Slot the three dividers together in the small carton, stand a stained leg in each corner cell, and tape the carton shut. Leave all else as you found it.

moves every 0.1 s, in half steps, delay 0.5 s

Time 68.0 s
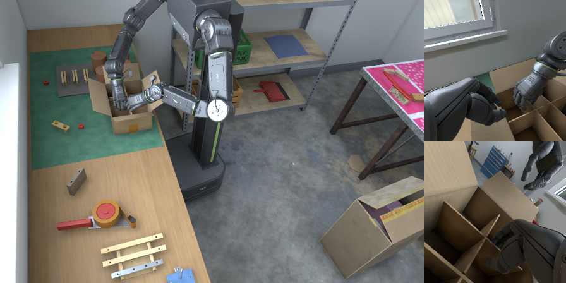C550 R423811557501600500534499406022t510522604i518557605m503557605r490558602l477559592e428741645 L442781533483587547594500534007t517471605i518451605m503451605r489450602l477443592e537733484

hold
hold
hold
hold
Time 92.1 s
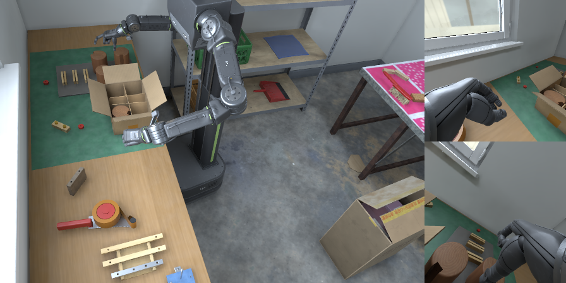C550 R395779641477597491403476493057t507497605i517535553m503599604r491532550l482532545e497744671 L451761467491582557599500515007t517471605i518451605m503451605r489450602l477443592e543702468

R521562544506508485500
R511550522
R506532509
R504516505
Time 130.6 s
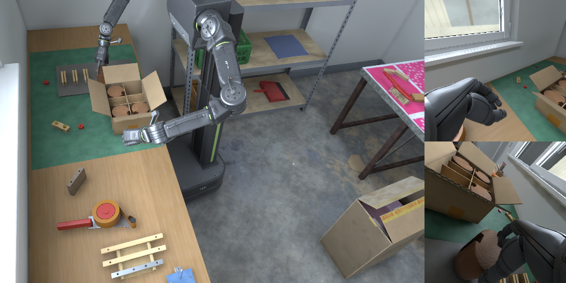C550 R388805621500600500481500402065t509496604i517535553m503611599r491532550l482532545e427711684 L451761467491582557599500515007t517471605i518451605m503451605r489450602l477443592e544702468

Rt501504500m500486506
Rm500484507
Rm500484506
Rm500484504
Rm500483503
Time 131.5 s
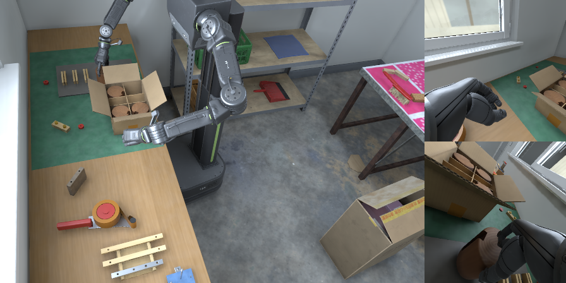C550 R388807621500600500481500402054t510499604i517535553m503596605r491532550l482532545e427712684 L451761467491582557599500515007t517471605i518451605m503451605r489450602l477443592e544702468

Rt501519501
Rt501522500
hold
hold
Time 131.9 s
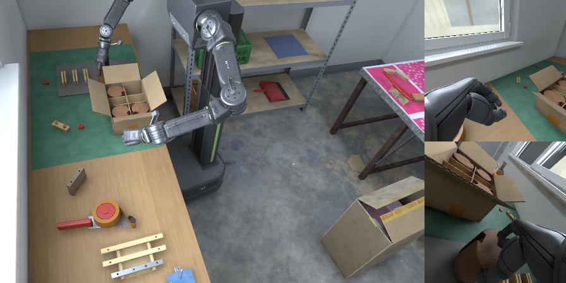C550 R388807622500600499481499402055t512495604i517535553m502591606r491532550l482532545e427712684 L451761467491582557599500515007t517471605i518451605m503451605r489450602l477443592e544702468

hold
R502490501
R502476501
R502450501
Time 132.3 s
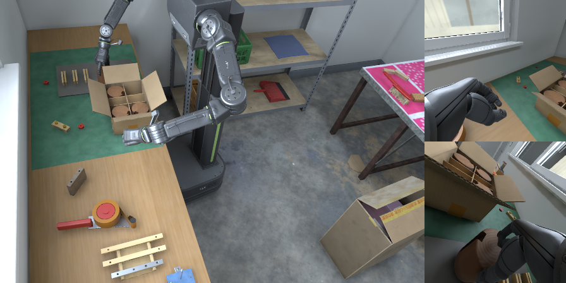C550 R388807622500600500481500402053t514498604i517535553m502592606r491532550l482532545e427712684 L451761467491582557599500515007t517471605i518451605m503451605r489450602l477443592e544702468

R502420501
R502388501
R500366500
R488356497
R472358495
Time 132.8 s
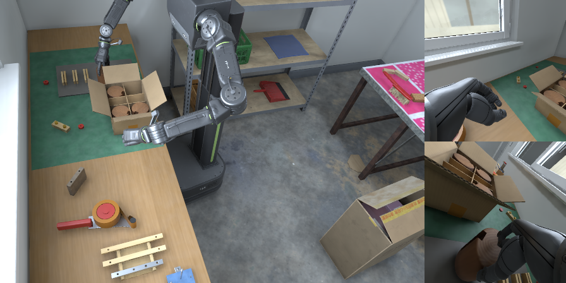C550 R388805622500600500481500402052t514499604i517535553m501593606r491532550l482532545e427710685 L450761467491582557599500515007t517471605i518451605m503451605r489450602l477443592e544702468

R442370492
R417384489
R402394484500494500500
R404402478500488500500
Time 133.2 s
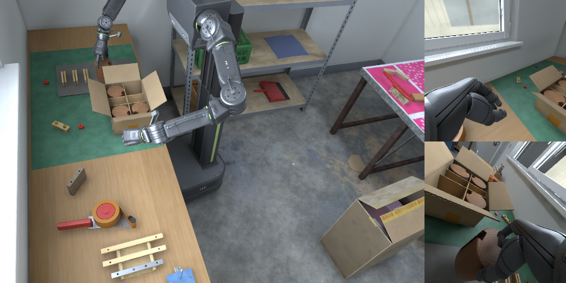C550 R388789622500600500481500402052t514499604i517535553m501593606r491532550l482532545e428698691 L451761467491582557599500515007t517471605i518451605m503451605r489450602l477443592e544702468

R440420471500476500500
R485440465499464502500e470508470
R533464462499456502500e482500483
R564480464499452502500
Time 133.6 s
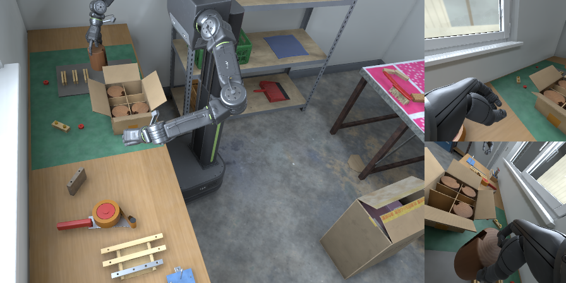C550 R376767620500600500481500402052t514499604i517535553m501593606r491532550l482532545e426693691 L451761467491582557599500515007t517471605i518451605m503451605r489450602l477443592e544702468

R581490463500450500500
R587494465500450500500
R587496465500450500500
R587498465498450499500
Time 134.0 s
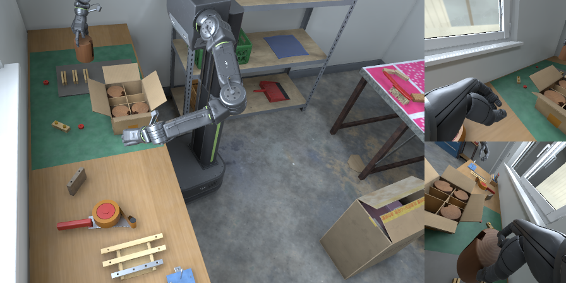C550 R370757615500600500498500400052t514499604i517535553m501593606r491532550l482532545e422695686 L450761467491582557599500515007t517471605i518451605m503451605r489450602l477443592e544702468

R587498465498450499500
R590496465499450497500
R590496465501450498500
R590496465500450500500
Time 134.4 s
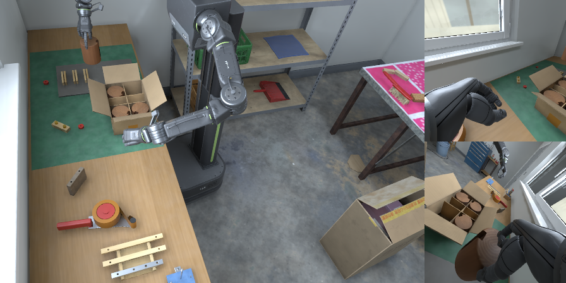C550 R383756609499600500525500403052t514499604i517535553m501593606r491532550l482532545e421695686 L451761467491582557599500515007t517471605i518451605m503451605r489450602l477443592e544702468

R587496465500450500500
R587496465500450500500
R587496465500450500500
R589498466500450500500
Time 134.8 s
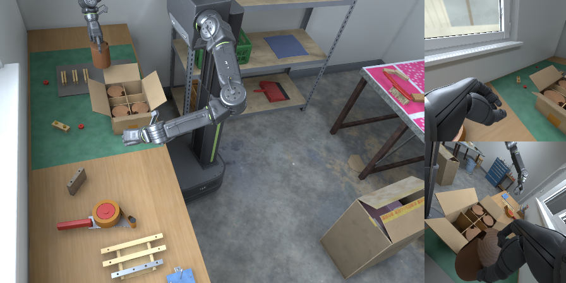C550 R394756604500600500547500412052t514499604i517535553m501593606r491532550l482532545e420697684 L450761467491582557599500515007t517471605i518451605m503451605r489450602l477443592e544702468

R589500466499450497500
R587506465499450497500e472522449
R583528467498456499500e471518446
R575552469500462500500
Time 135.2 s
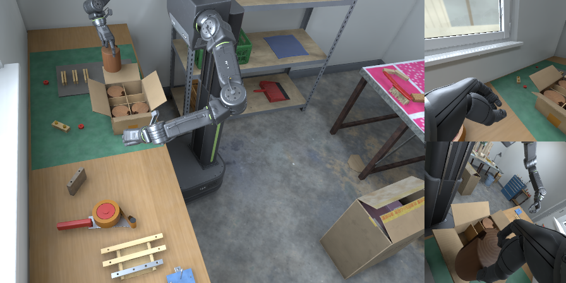C550 R410756598499600500572501430052t514499604i517535553m501593606r491532550l482532545e417700680 L451761467491582557599500515007t517471605i518451605m503451605r489450602l477443592e544702468

R557572476500474500500
R540578484500484500500
R524566490
R515550496
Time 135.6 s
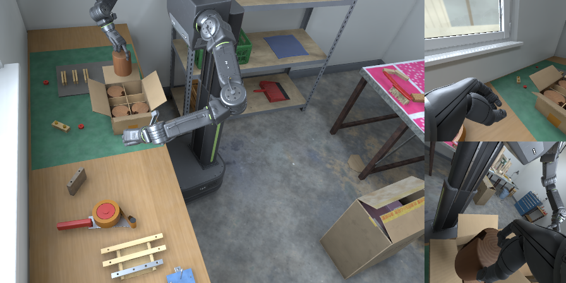C550 R423758592500600500588500452052t514499604i517535553m501593606r491532550l482532545e414704673 L451761467491582557599500515007t517471605i518451605m503451605r489450602l477443592e544702468

R508528498
hold
hold
hold
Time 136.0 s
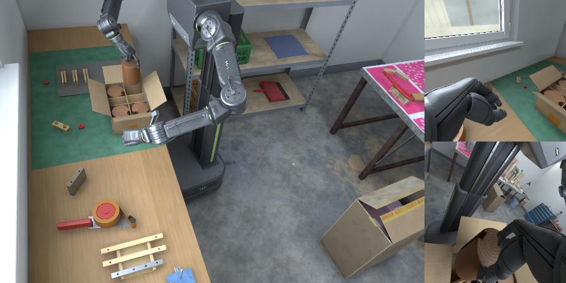C550 R430768588500600501593500462052t514500604i517535553m501593606r491532550l482532545e412710666 L451761467491582557599500515007t517471605i518451605m503451605r489450602l477443592e544702468

hold
hold
R501502503498500499500
R502506504498500496500
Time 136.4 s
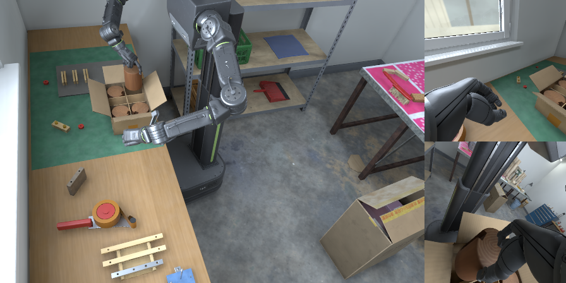C550 R431774588500600500593500463052t514500604i517535553m501593606r491532550l482532545e413712665 L451761467491582557599500515007t517471605i518451605m503451605r489450602l477443592e544702468

R502510504
R502510504
R502510504
R501510506
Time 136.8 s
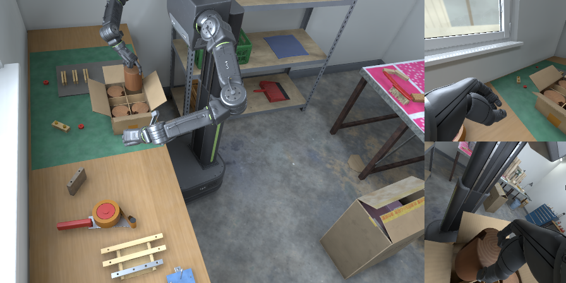C550 R431774588500600500593500463052t514500604i517535553m501593606r491532550l482532545e413712665 L451761467491582557599500515007t517471605i518451605m503451605r489450602l477443592e544702468

R503510507
R504510508
R504510508
R504510508
